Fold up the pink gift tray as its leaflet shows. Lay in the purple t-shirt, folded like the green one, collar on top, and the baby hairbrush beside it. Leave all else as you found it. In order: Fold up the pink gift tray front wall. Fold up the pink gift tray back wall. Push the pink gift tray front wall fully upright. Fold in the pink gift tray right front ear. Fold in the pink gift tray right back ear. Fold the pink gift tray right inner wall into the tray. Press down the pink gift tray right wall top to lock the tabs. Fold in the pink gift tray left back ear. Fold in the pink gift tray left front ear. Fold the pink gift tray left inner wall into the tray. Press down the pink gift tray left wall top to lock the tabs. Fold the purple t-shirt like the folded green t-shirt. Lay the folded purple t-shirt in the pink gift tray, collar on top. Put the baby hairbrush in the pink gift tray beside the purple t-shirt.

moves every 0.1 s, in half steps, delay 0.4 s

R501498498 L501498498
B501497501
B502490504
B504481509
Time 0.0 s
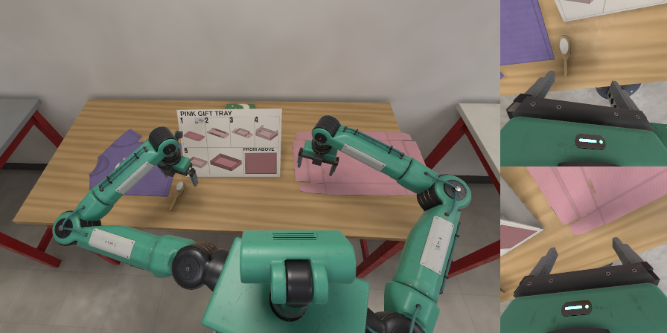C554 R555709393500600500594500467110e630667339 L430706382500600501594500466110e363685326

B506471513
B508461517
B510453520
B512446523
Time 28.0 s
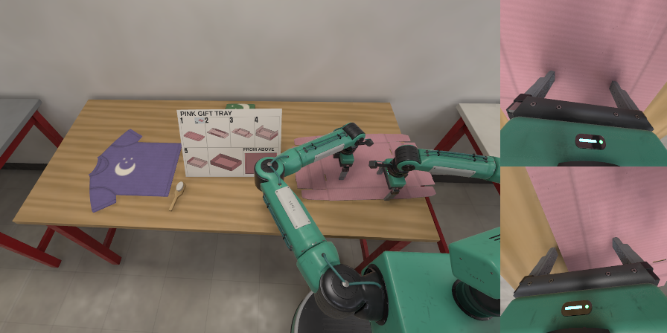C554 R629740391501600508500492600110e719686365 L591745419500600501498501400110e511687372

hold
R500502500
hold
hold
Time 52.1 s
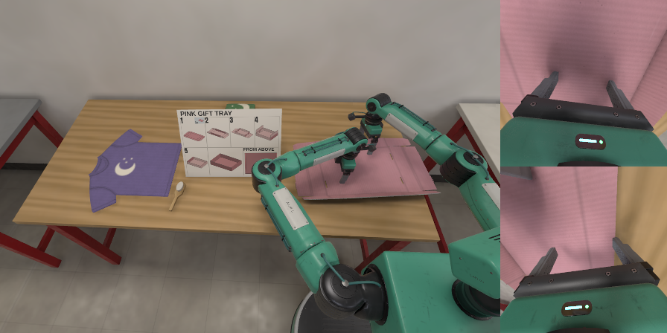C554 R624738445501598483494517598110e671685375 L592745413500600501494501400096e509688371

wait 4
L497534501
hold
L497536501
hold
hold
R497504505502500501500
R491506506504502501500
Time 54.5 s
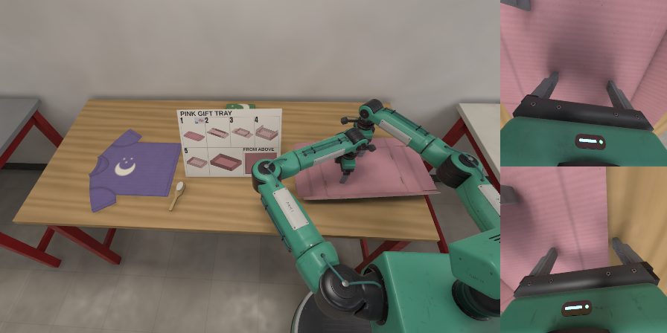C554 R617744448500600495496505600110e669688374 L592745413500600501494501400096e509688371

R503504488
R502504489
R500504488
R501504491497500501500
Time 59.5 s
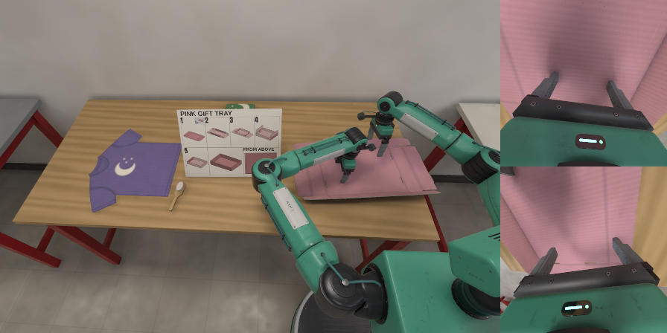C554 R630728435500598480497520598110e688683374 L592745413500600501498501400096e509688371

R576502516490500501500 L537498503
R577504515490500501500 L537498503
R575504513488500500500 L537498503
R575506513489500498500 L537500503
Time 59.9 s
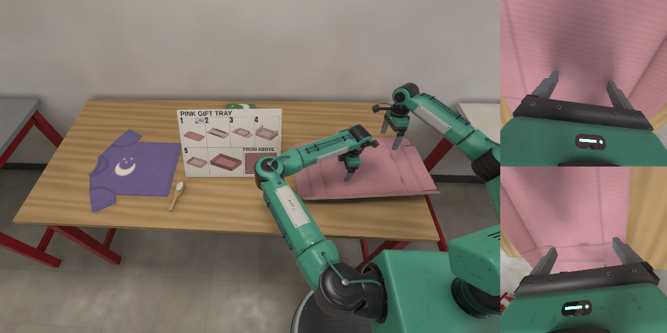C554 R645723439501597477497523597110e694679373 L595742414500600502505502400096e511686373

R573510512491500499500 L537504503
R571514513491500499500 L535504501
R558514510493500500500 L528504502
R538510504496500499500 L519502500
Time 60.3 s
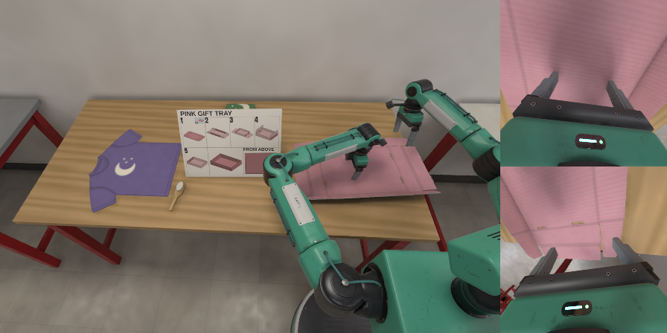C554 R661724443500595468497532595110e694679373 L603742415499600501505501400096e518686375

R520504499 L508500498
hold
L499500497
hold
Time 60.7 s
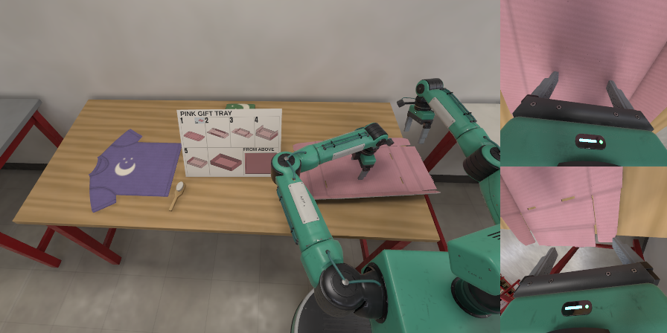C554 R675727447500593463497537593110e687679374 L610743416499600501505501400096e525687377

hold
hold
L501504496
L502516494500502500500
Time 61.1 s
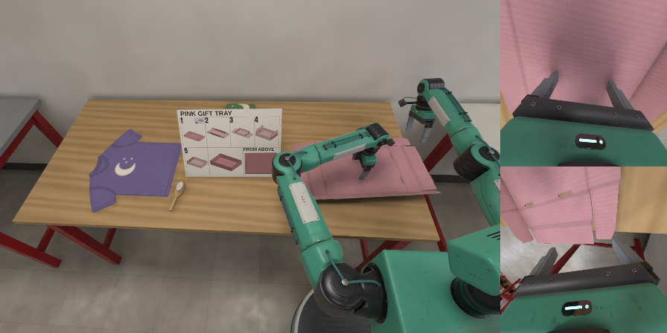C554 R676728448501593462497538593110e679679375 L611743416500600501505501400096e526687378

L503522495
L502518497499502497500
L501520498
L501518498
hold
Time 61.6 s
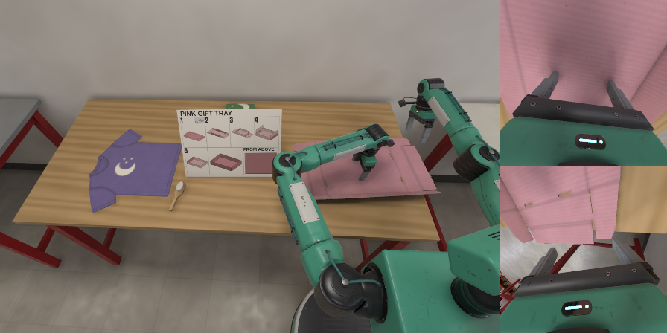C554 R676728448501593462497538593110e679679375 L611744415499600501504501400096e526688378

R500500493 L501516498
hold
hold
hold
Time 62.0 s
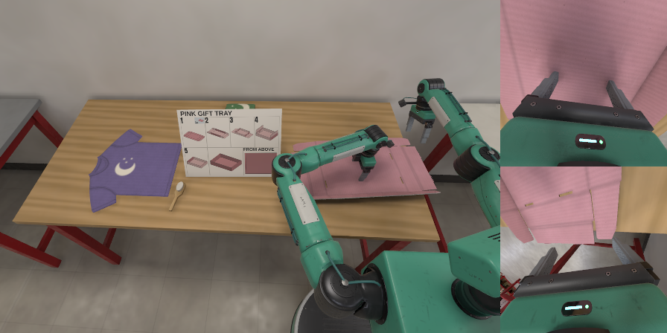C554 R676727447501593463497538593110e679679375 L611745415501600501504501400096e526689377

L502516497
L508516496
L516514494
L527514492500502500500
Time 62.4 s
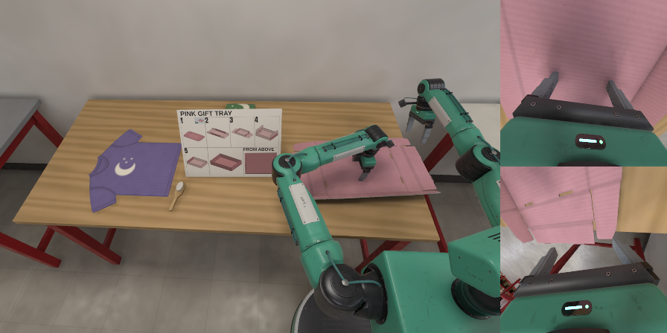C554 R676728447501593462497538593110e681679375 L611745415500600501504501400096e526689377

L534514489
L537514488
L537514488
L535514487
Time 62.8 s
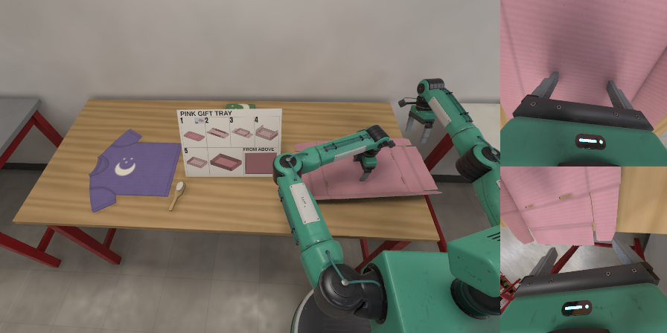C554 R676728447501593462497538593110e681679375 L613745415500600501504501400096e527689378

L535514487500502500500
L537514488
L538514486
L537516488
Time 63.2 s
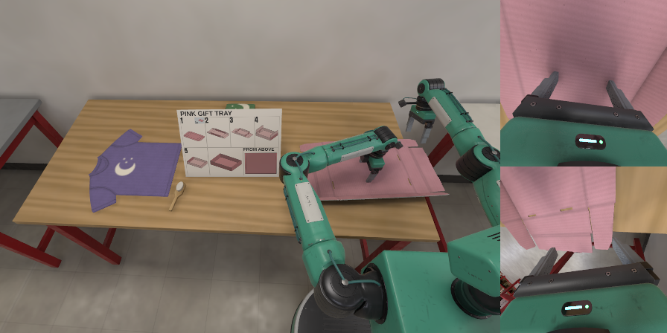C554 R676727447501593462497538593110e681679375 L619745413500600501503501400096e532689379

L537516488
L535514487
L535516487
L528514490
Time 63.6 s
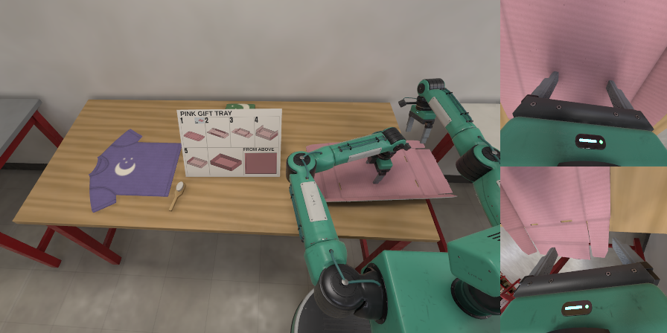C554 R676727447501593462497538593110e681679375 L626745411500600501502501400096e538689380

L523514491500502500500
hold
L506516494
hold
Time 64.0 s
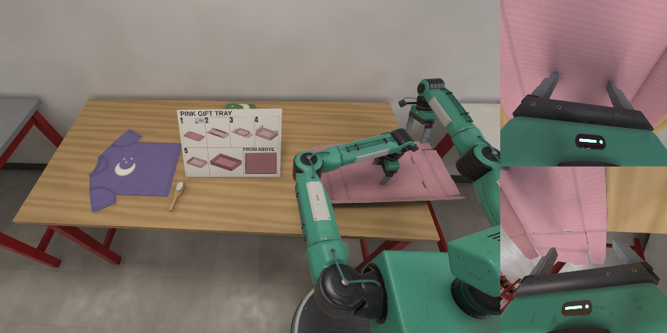C554 R676727447501593462497538593110e681679374 L633745410500600501502501400096e545690380

hold
L503518495
L503522495
L503526495
L503528495
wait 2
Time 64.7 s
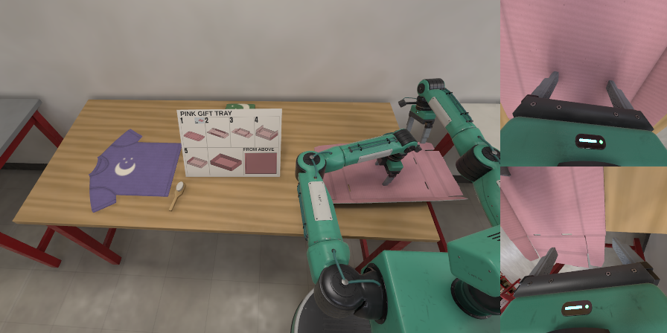C554 R676727447501593462497538593110e681679375 L635745409500600501502501400096e547690380

L506528494
L513528492
L519528489
L522528485
L518528488
L511528491
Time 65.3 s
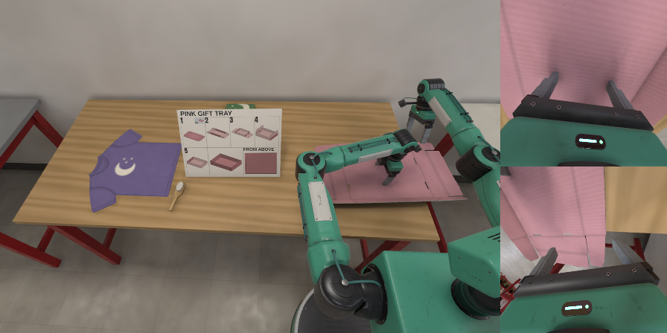C554 R676727447501593462497538593110e681679375 L635745409500600501502501400096e547690380

hold
hold
R507514490503500499500
R510528485
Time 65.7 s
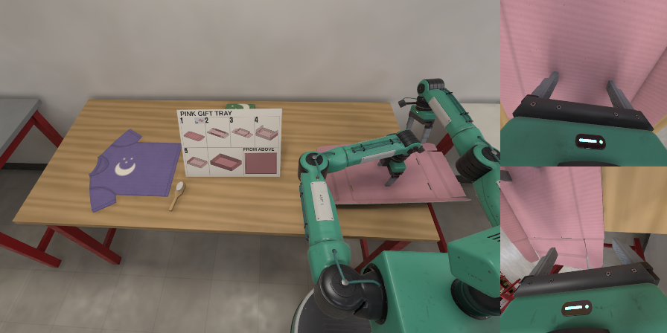C554 R676727447501593462497538593110e681679375 L638745408500600501501501400096e549690380

R517534482504502501500e575518487
R511534483504502501500
R512532482504500501500
R508530484504500501500
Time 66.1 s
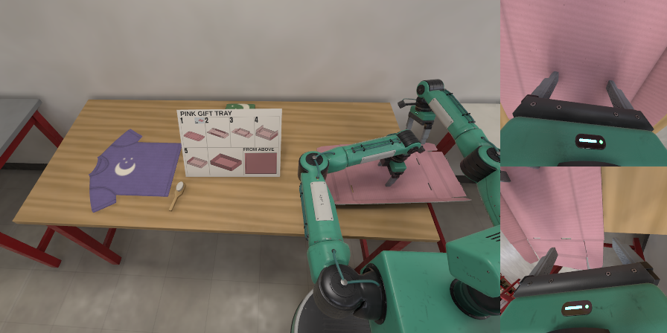C554 R677729446502593464497537593110e686680374 L638745408500600501501501400096e550690380

R507520490
hold
hold
hold
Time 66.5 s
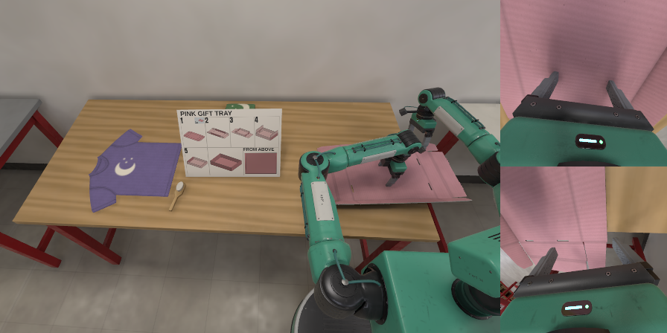C554 R679736443501594467498533594110e701684371 L638745408500600501501501400096e550690380

hold
hold
R501498498
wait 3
R501502498
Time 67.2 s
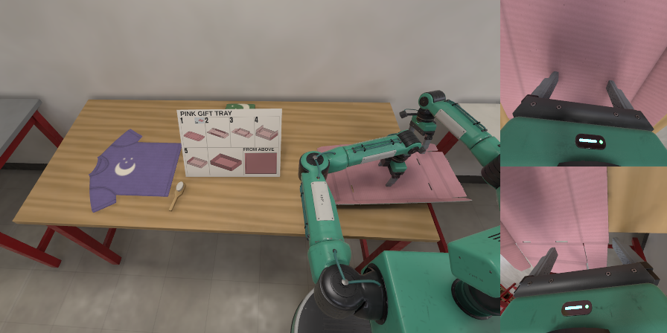C554 R679738442501594467498533594110e704685370 L638745408500600501501501400096e550690380

R501508498
R501512498
R499512497
R499512497
R501512498
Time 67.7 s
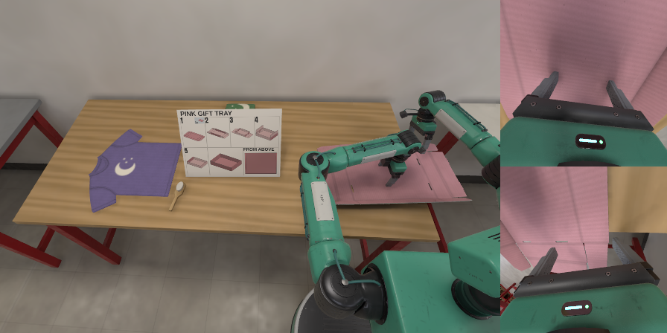C554 R679738442501594467498533594110e704685370 L638745408500600501501501400096e550690380

R501512498
R501512498
R501512496
R501510496
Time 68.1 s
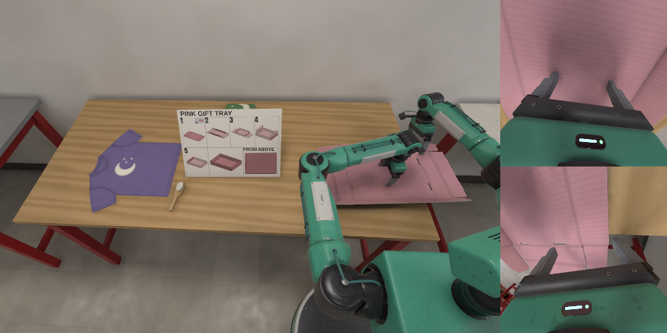C554 R679741442501594467498533594110e705687370 L638745408500600501501501400096e550690380

R502510494
R500510493
hold
R499502497
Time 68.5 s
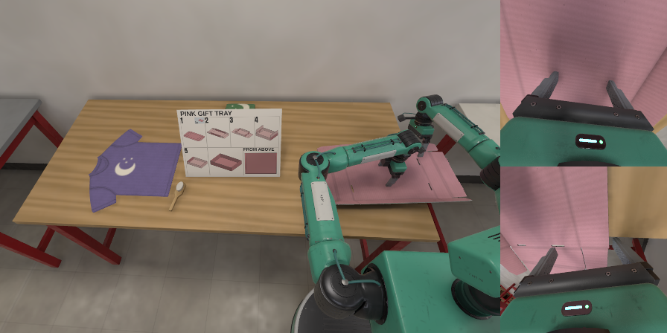C554 R679743442501594467498533594110e705688370 L638745408500600501501501400096e550690380

hold
hold
R502500494
R502502489
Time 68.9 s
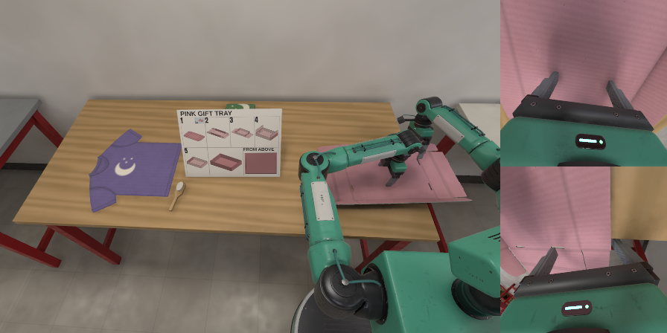C554 R679745441501594467498533594110e706689369 L638745408500600501501501400096e550690380

R500502488
R501500491
R500494493499500502500
R502488494
R500484493497500501500
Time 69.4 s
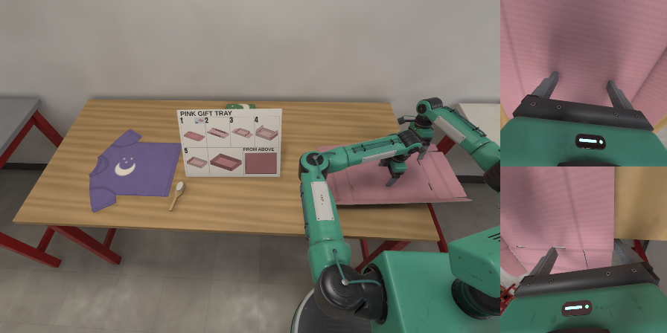C554 R680745439501594467498533594110e708690369 L638745408500600501501501400096e550690380

R500480493
R498478492
R499478490
R498476489
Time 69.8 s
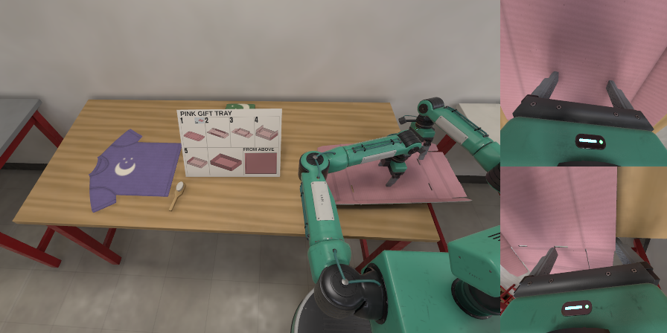C554 R680743439500594467498533594110e710689368 L638745408500600501501501400096e550690380

R496474488499498502500 L502528497
R495472485
R497474483
R496482488
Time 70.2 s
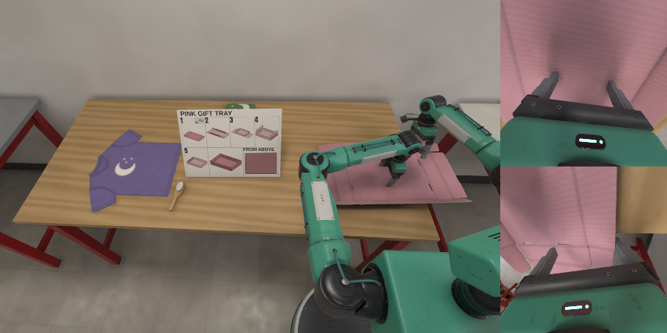C554 R680740437501594466499534594110e711688368 L638745408500600501500501400096e550690380

hold
hold
hold
R493494493502500501500
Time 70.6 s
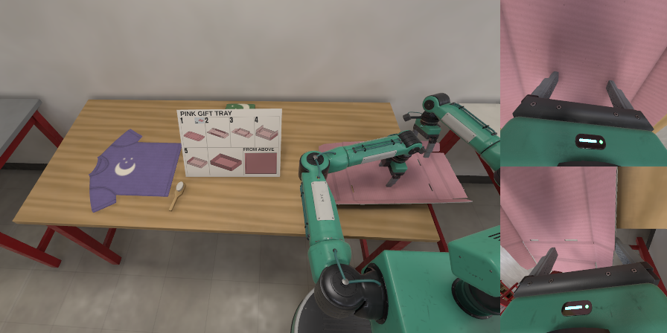C554 R680736435501594466499534594110e714687367 L638745408500600501500501400096e550690380

R492492487504500501500e513494494
R484484477504500501500e520482492
R475476469504498501500e523474491
R467478464508498503500e532478485
R466486461511498502500
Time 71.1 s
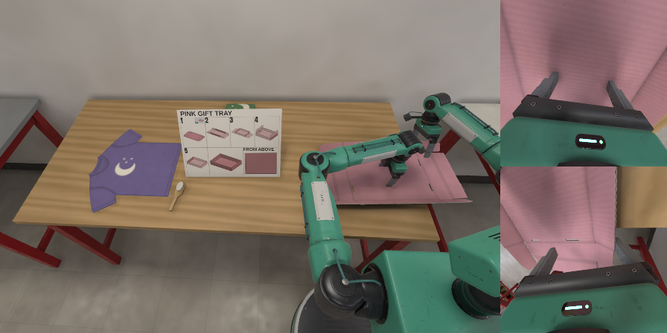C554 R680735435500594467500533594110e715686366 L638745408500600501500501400096e550690380

R468494462515498503500
R471500464518498502500
R477504466515496503500
R486508467511496502500
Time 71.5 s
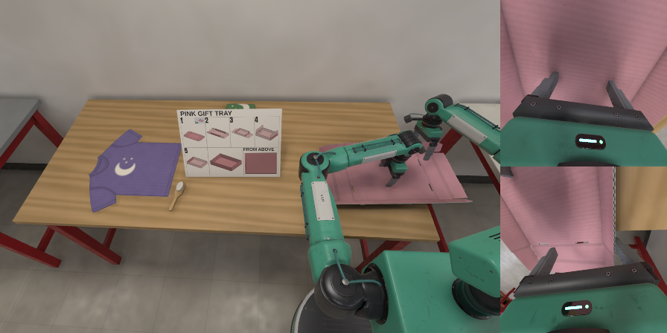C554 R676732429500596473501527596110e721682364 L638745408500600501500501400096e550690380

R492512468511498502500
R494514470511498502500
R494516472509498501500
R495516475509498501500
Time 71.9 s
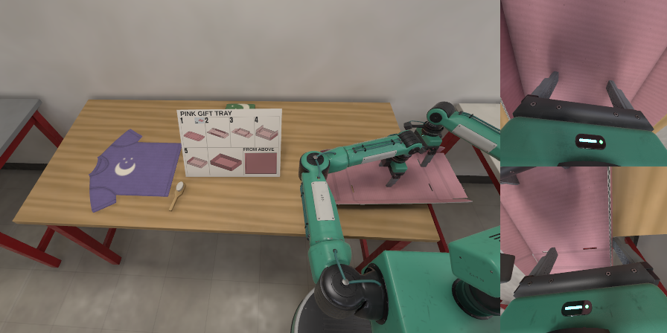C554 R672732423500599485500515599110e729682359 L638745407500600501500501400096e550690380

R498520477506498502500
R499522480504498501500
R499522483503498499500
R499522483500500500500
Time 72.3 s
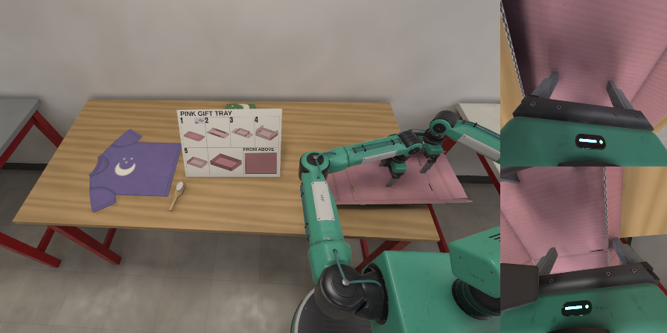C554 R671735418500600495500505600110e736683354 L638745407500600501500501400096e550690380

R498520484
R498516484493498500500
hold
R499514487
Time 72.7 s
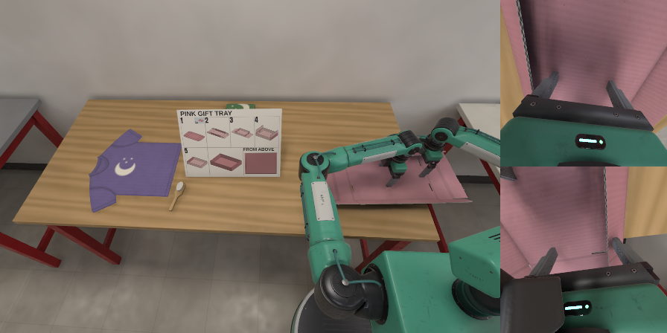C554 R671737416500600502499498600110e739685351 L638745407500600501500501400096e550690380

hold
hold
hold
hold
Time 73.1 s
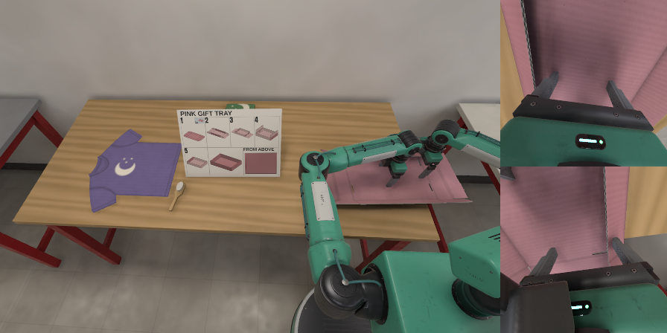C554 R671738415500600504499496600110e740685350 L638745407500600501500501400096e550690380

R499500497
R500488507
R499478523e478484519
R499474535
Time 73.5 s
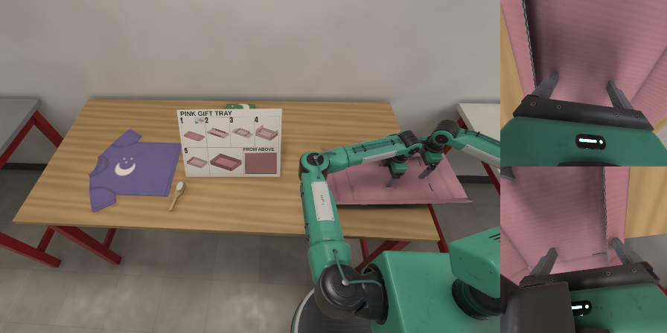C554 R671738415500600504499496600110e740686350 L638745407500600501500501400096e550690380

R499478542
R500482540
R500474533
R500462519
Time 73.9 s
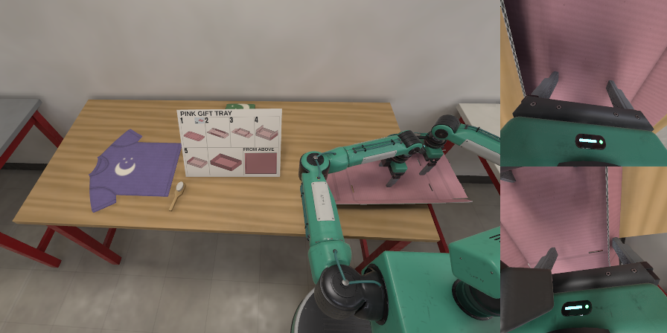C554 R671734419500600501499499600110e738684352 L638745407500600501500501400096e550690380

R500462488
R501470458
R502484439504500501500
R500494438507500500500e541498467
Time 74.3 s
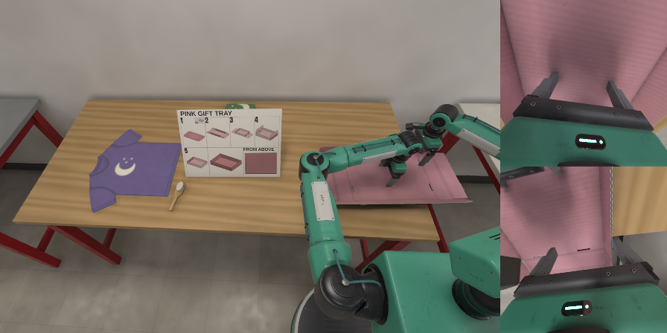C554 R671729426500600500499500600110e733682356 L638745407500600501500501400096e550690380

R500500460e522494481
hold
hold
R499498502
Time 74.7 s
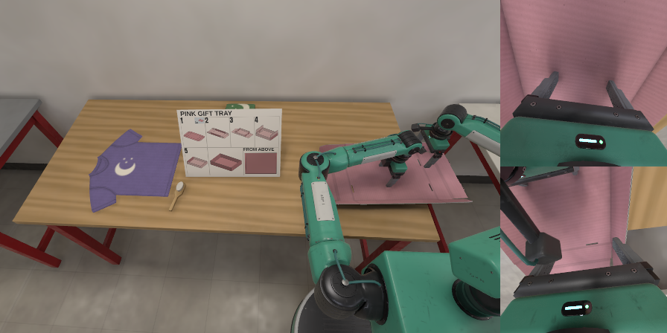C554 R671724417500600502499498600110e737679353 L638745407500600501500501400096e550690380

hold
hold
R499504531497502501500
R500506562493502500500
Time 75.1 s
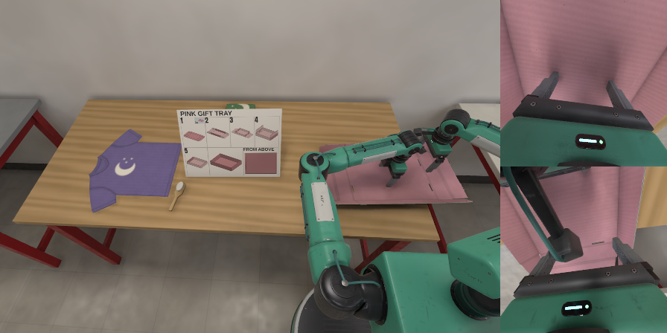C554 R671724414500600503499497600110e740679350 L638745407500600501500501400096e550691380

R498510575490500501500
R498516568491500499500
R498528547493500500500
R500538522496500499500
R501534491496500499500
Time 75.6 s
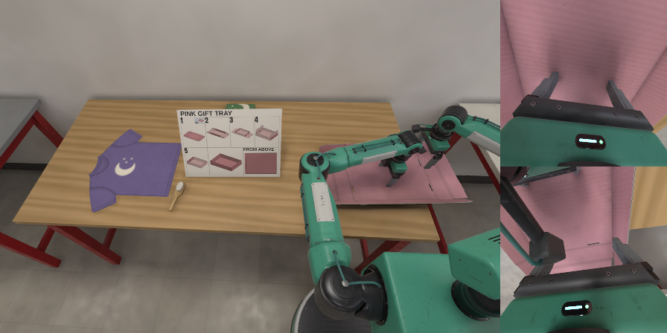C554 R671724420500600501500499600110e736679354 L638745407500600501500501400096e550691380

R500522467e517508492
R500512457e525502483
R501506455e525502483
R500508457497500501500e522504485
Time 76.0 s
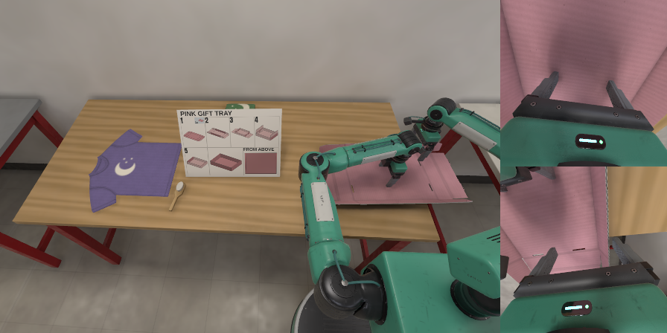C554 R671730430500600495500505600110e728681360 L638745407500600501500501400096e550691380

R499512461
R500516467
R501518469
R500520474
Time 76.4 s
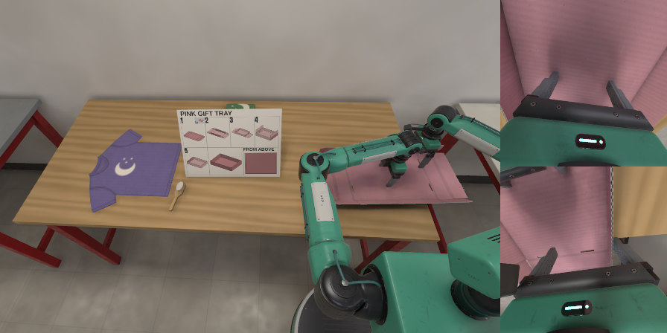C554 R671733423500600494500506600110e733682356 L638745407500600501500501400096e550691380

R499522476
R500526478
R499532480
R499534480
